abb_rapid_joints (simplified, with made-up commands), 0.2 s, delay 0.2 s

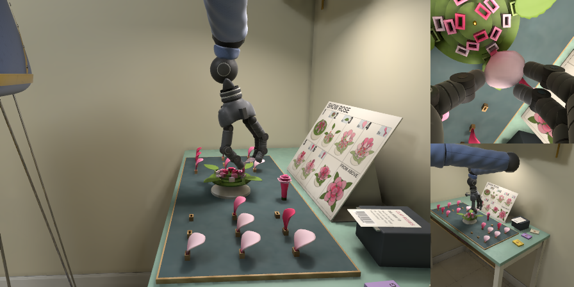R joints 85 33 -107 104 -72 -24 150, 768 -162 929, 25 -9 -97, 96 18 23, 39, tips 0 -31 177, 15 34 178, -15 25 177. Torso joints 863. Base. Camera 435 -926 1174, 28 93 -23, 96 -29 -2
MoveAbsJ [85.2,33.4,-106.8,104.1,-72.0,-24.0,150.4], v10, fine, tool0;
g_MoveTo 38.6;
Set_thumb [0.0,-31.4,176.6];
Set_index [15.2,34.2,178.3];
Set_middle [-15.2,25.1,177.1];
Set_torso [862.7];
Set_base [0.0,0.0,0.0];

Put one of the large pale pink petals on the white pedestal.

MoveAbsJ [83.9,33.5,-106.9,103.3,-70.7,-25.1,149.6], v50, fine, tool0;
g_MoveTo 24.4;
Set_thumb [0.0,-26.0,175.6];
Set_index [15.2,26.2,176.3];
Set_middle [-15.2,26.6,177.0];
